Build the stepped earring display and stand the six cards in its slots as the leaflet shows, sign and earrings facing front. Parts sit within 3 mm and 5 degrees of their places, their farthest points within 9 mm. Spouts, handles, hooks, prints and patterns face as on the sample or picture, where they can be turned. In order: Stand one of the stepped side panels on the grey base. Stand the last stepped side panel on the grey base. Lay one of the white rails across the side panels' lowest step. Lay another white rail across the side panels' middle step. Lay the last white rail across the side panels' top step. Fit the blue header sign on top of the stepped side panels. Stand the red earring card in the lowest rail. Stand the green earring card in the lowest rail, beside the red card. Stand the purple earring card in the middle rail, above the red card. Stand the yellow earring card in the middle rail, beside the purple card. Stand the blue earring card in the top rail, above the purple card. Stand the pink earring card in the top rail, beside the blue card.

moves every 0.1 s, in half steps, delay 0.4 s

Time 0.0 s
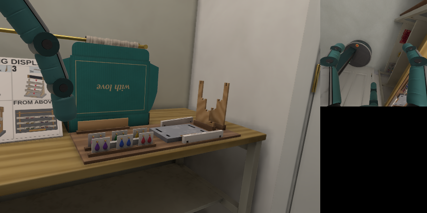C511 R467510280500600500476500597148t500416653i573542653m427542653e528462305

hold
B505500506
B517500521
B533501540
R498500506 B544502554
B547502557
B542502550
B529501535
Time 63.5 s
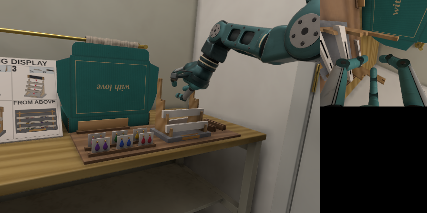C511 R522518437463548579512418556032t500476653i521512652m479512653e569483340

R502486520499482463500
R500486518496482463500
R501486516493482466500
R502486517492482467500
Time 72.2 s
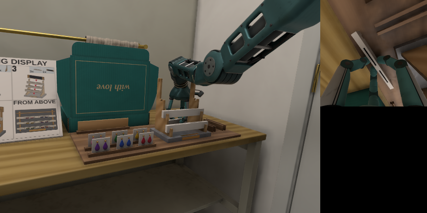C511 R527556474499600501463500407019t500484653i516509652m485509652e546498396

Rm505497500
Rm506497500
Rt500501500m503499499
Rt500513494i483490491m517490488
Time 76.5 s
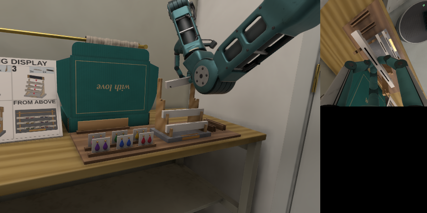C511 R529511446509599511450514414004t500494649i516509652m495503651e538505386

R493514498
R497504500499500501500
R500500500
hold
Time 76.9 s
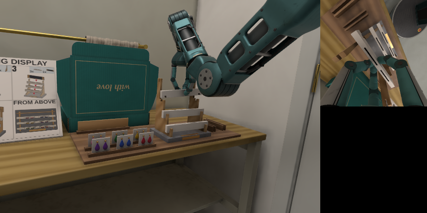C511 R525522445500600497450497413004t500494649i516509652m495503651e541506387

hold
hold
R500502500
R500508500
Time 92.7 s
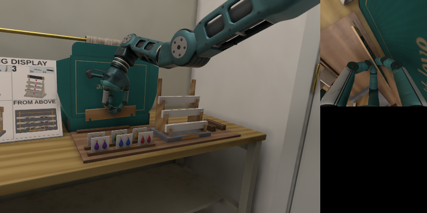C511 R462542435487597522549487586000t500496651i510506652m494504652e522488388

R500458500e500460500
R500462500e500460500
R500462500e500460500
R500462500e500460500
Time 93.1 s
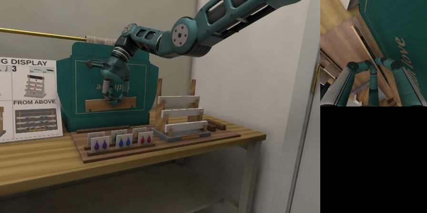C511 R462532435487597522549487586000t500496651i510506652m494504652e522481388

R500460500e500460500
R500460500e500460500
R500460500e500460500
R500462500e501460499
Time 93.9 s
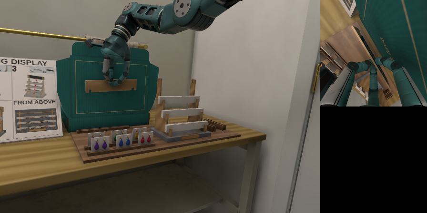C511 R461516435487597522549487586000t500496651i510506652m494504652e521464388

R500500500
hold
hold
R501500499503498500500
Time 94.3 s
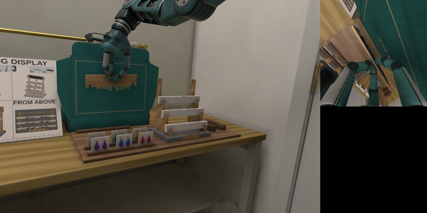C511 R461512435487597522549487586000t500496651i510506652m494504652e522458388

R504502499507494499500
R507506496511486498500
R509510492516480497500
R510514491520474495500
R512516489523472493500
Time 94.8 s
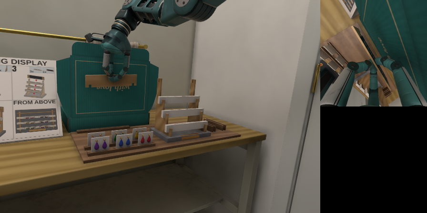C511 R461512435487597522549487586000t500496651i510506652m494504652e522459388

R513516491525470491500
R515514489525470491500
R513514491525470491500
R513514491526470490500
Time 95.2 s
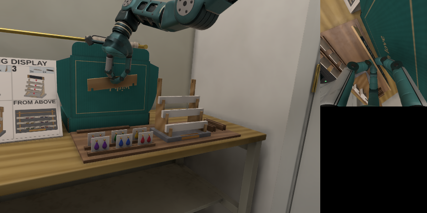C511 R463514434485594531536476590000t500496651i510506652m494504652e523465384

R513514491526470490500
R513512491526470490500
R512512492525470489500
R512510492523470487500
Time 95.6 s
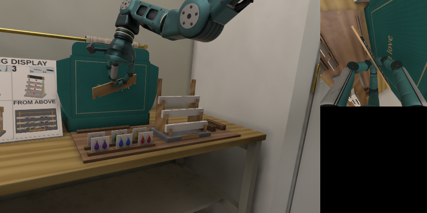C511 R466517432483588544515459590000t500496651i510506652m494504652e525473378

R512508492523470487500
R513508494522470488500
R513506494522470488500
R515504492522470486500
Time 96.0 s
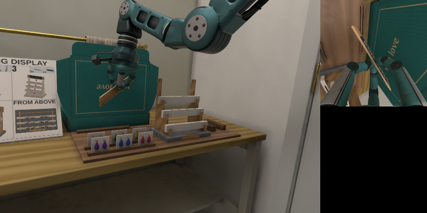C511 R469520431478581555492442581000t500496651i510506652m494504652e528480371

R516502494521468484500
R517500495518468484500
R519498494518468484500
R519496494518468484500
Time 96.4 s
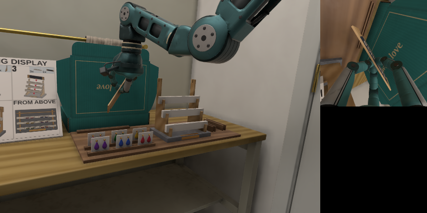C511 R471521429471573562470432567000t500496651i510506652m494504652e531486365

R520496493517468482500
R523494493515468481500
R525490491515468481500
R526490493515468481500
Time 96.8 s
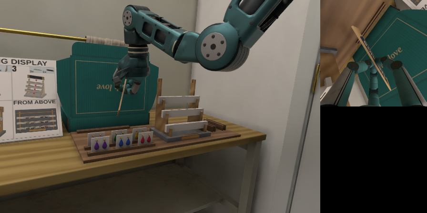C511 R474521429466569564451429550000t500496651i510506652m494504652e535490361

R527488492514468479500
R529486490514468479500
R530484489511468479500
R533482489510468478500
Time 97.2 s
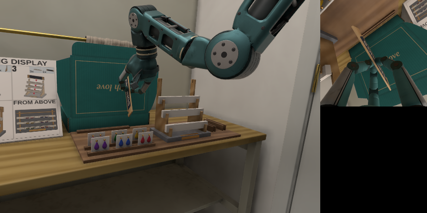C511 R479520427458566563431432525000t500496651i510506652m494504652e539493357

R533480489510468478500
R534478491510468478500
R534478493507468478500
R537478496504468475500
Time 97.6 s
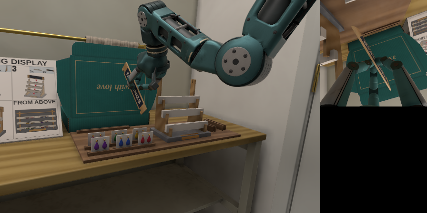C511 R484517425453567558419442501000t500496651i510506652m494504652e544496354

R537480499503470473500
R537482505501470475500t500524483i469482474m529483474
R535480509500470473500t500523484i470482475m528484475
R536480513500470473500t500522485i471483476m527484476
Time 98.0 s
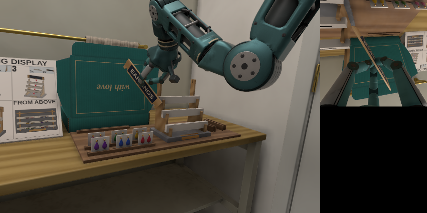C511 R492513422452571551413456478000t500496651i510506652m494504652e547498353

R536478516497470473500t500524483i469482474m529483474
R536474519496470471500t500522485i471483476m527484476
R534472523494472473500t500525482i467481472m531482472
R533472524493472471500t500524483i469482474m529483474
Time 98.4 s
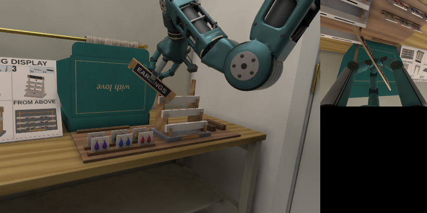C511 R499509423455579542413473458000t500496651i510506652m494504652e548497355

R531472529490472471500t500523484i470482475m528484475
R528470531490472471500i469482474m529483474
R524476535489474472500t500522485i471483476m527484476
R520482541487476471500t500524483i469482474m529483474
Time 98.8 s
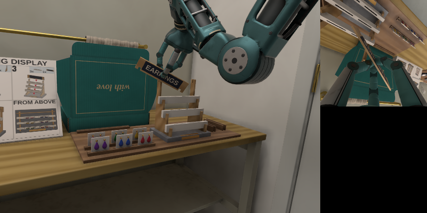C511 R506504426463587532419487443000t500496651i510506652m494504652e546495361

R518490543485478471500t500523484i470482475m528484475
R516496548485478471500i469482474m529483474
R512504549483478472500t500526481i466480470m532481470
R510510547484480474500t500524483i469482474m529483474
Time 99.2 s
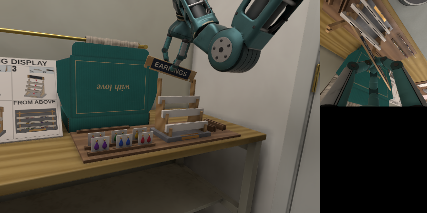C511 R513498432478596518432498427000t500496651i510506652m494504652e543489371

R506510540486484478500t500526481i466480470m532482470
R504508531490488482500t500529478i463479465m535480465
R503506521493492490500t500530476i462478462m536479462
R502504511497496494500t500526481i466481470m532482470
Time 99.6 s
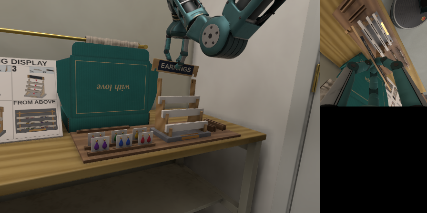C511 R517498442497600504445502416000t500496651i510506652m494504652e539480381

Rt500522485i471483477m527484477
hold
hold
hold
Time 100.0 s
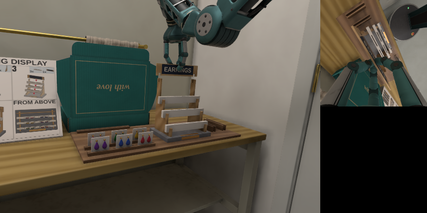C511 R519500448510599495453501412000t500496651i510506652m494503652e536474387

hold
R500502500501500501500
R501506499503498503500
R502510496503498503500
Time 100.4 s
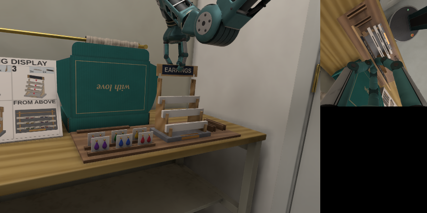C511 R519500449511599495454501411000t500496651i510506652m494504652e536473387

R502512496
R501512499
R500512500
R500512500
R500512500
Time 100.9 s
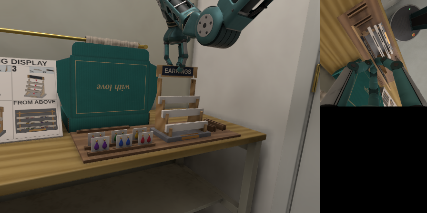C511 R519501449510599497455502411000t500496651i510506652m494504652e537475386

R500512500
R500512500
R500512500
R500512500
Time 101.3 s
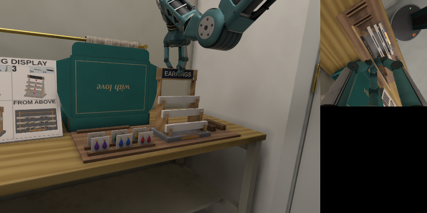C511 R519503448510599497455502411000t500496651i510506652m494504652e538476385

R500514500
R499512499
R499516499t500525482i467481472m531482472
R500514500500500500500t500524483i469482474m529483474
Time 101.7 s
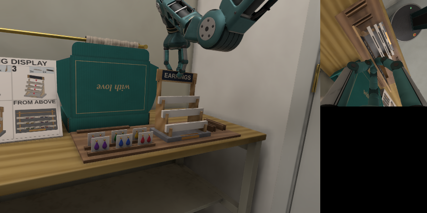C511 R519506448510599497455502411000t500495651i510506652m494504652e538477384

R500514500t500525482i467481472m531482472
R500516500t500528479i465480467m533481467
Rt500530476i462478463m536479463
hold
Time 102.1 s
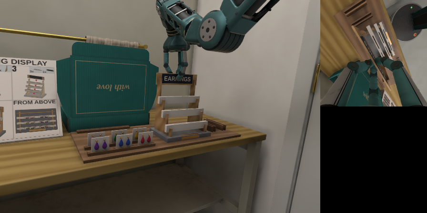C511 R519508449510599497455502411000t500496651i510506652m494504652e538477384

hold
R500508500
R500502500t500523483i469482475m529483474
R500500500500500500500t500508495i488493493m511493493
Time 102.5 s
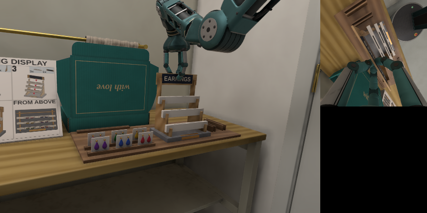C511 R519508448509600498455502411000t500496651i510506652m494503651e538477384

Rt500499500i500500501m499500500
Rt500499500i501500500
Rt500499500i501500500m499501500
Rt500498499i501501499m499501499
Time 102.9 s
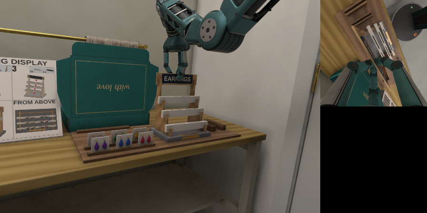C511 R519508449509600497455502411000t500496651i510506652m494503651e538478384

Rt500493500i504502499m496502500
Rt500490500i505503499m495503500
Rt500490501
Rt500496501i501501500
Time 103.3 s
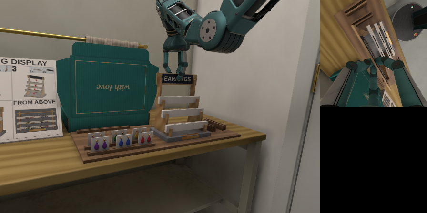C511 R519508448509600498455502411004t500493652i512507653m491505652e538478384

Ri498499501
R499490501
R499480501t500499500i499499500m498501500
R500474500
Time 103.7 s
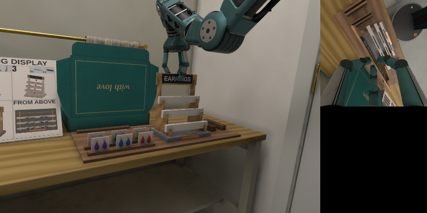C511 R519508448509600497455502411018t500483652i517510652m487507652e539478384

R501472499
R501474499
R500478497
R498484491
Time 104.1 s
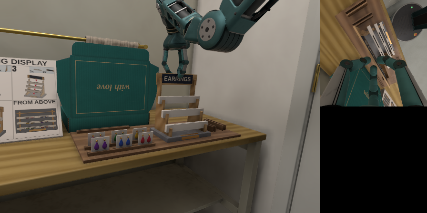C511 R519505449509600498455502411017t500483652i515509652m486508652e538477384

R495490483501500501500
R493498468
R489504458500500503500
R486512445500502503500
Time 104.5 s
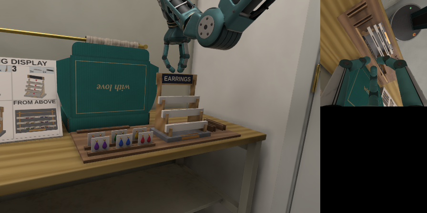C511 R519500448509600498455502411019t500482652i515509652m485509652e537476385

R484518437503502503500
R481530425503502503500
R477538421503502506500
R470548416503502506500
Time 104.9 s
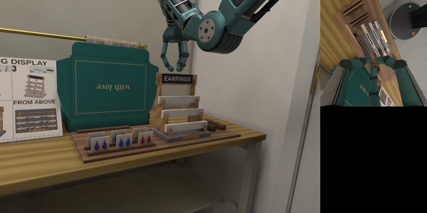C511 R517500441508600498454502411019t500482652i515509652m485509652e537478382

R466554417503502506500
R460564423503502506500
R457570431503502506500
R454576439503502506500
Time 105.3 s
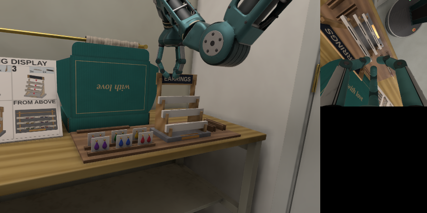C511 R513507426504600501453503412019t500482652i515509652m485509652e538486371

R452580449
R457584458501500504500
R465580467501500504500
R477568478
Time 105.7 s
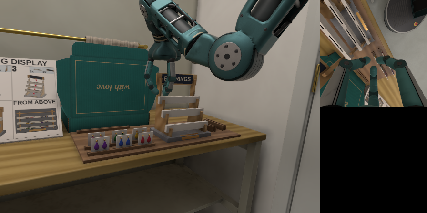C511 R504520410500600503452503413019t500482652i515509652m485509652e541494358

R486552488500500503500
R493534495
R499520499
hold
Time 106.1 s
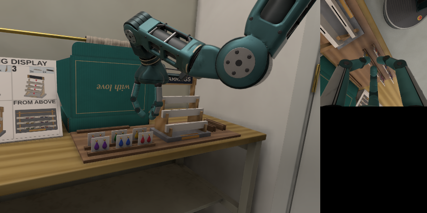C511 R496537402498600505451503413019t500482652i515509652m485509652e542497351

hold
hold
R500500500
hold
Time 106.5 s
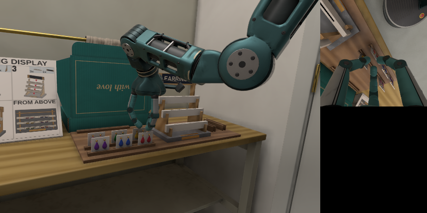C511 R495544401497600504451503413019t500482652i515509652m485509652e543497349

hold
R499514501
R499526501501502501500t500502500i499499500m502499500
R500530500t500503499i497498499m503498499
R500524500t500502500i499499500m501499500
R500514500t500502499i497499499m503499499
Rt500503499i496498498m504497498
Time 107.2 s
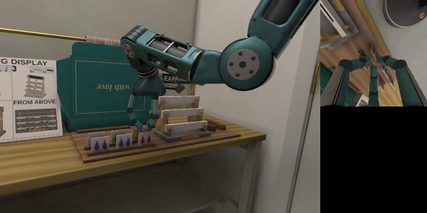C511 R494545401497600505451503413019t500482652i515509652m485509652e543497349

Rt500501500i499499500m501499500
R500500500t500502500i497498499m503498499
Rt500502502i499499502m501499502
Rt500503501
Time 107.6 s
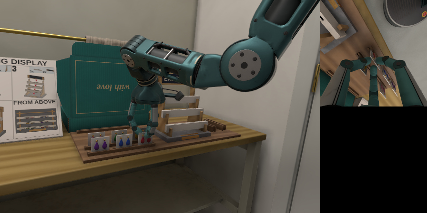C511 R494550401497600505450503413014t500485652i513508652m487508652e544498349

Rt500504500i498499501m502499501
Rt500505500i496498500m504498500
Rt500505500i498499500m505497500
Rt500499500i500500499m503499500
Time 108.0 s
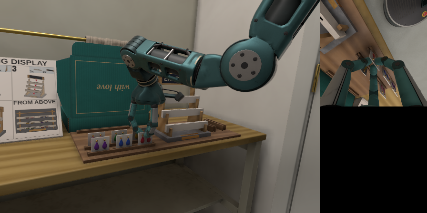C511 R494550401497600505450503413008t500487652i510506651m490506651e544498349

Rt500503498i495497497m504498497
R500500500t500504497i492495496m505497496
R500494500i493496497
R500486500i493496497m505497497
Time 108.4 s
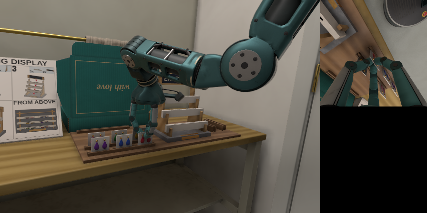C511 R494550401497600505450503413004t500491653i510506653m491505653e544498349

R500480500t500504498
R500480500
hold
R500496500
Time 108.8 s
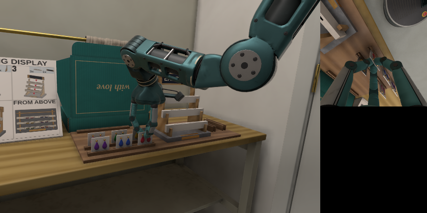C511 R494549401497600505450503413002t500491652i509505653m493504652e544498349

hold
hold
hold
R505490503
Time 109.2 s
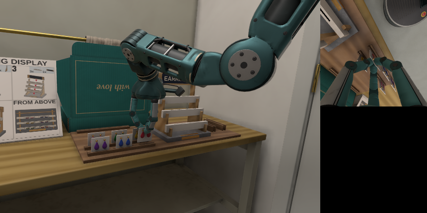C511 R494546401496600505450503413002t500491652i509505653m493504652e544497349

R512482505499500499500
R529474511
R550470520497500497500
R574468528
R586470536495500497500
R591474544495500497500
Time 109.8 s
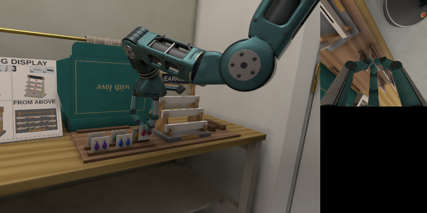C511 R496544402497600505450503413002t500491652i509505653m493504652e544497349

R588476556495500497500
R581482567495500497500
R574486573496500496500
R565492576496500496500
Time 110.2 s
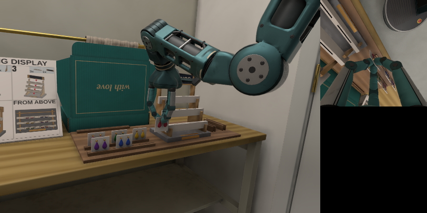C511 R509538407498600502450501413002t500491652i509505653m493504652e550499350

R556496574496500496500
R543500563
R532504544499500499500
R520506525
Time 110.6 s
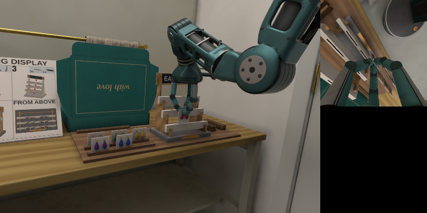C511 R526534420500600498450499413002t500491652i509505653m493504652e554499356

R509506513
hold
hold
hold
